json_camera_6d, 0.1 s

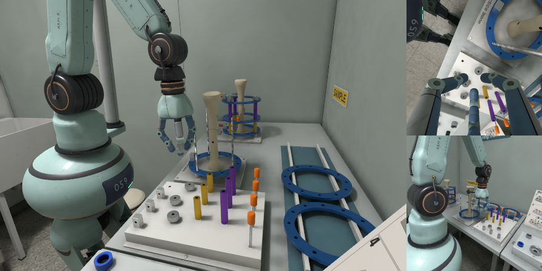R -65 33 609, 7 94 33, 95 4 -30, 28, tips 0 -22 147, 19 11 147, -19 11 147. Base. Camera 349, -6 -94 -33
{"arm": {"position": [-0.065, 0.033, 0.609], "rotation": [0.291, -0.335, 0.896, 0.954, 0.035, -0.296], "gripper": 0.028, "thumb": [0.000, -0.022, 0.147], "index": [0.019, 0.011, 0.147], "middle": [-0.019, 0.011, 0.147]}, "base": [0.000, 0.000, 0.000]}

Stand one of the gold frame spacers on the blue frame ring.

{"arm": {"position": [-0.026, 0.062, 0.594], "rotation": [0.291, -0.328, 0.899, 0.955, 0.045, -0.293], "gripper": 0.028, "thumb": [0.000, -0.022, 0.147], "index": [0.019, 0.011, 0.147], "middle": [-0.019, 0.011, 0.147]}, "base": [0.000, 0.000, 0.000]}
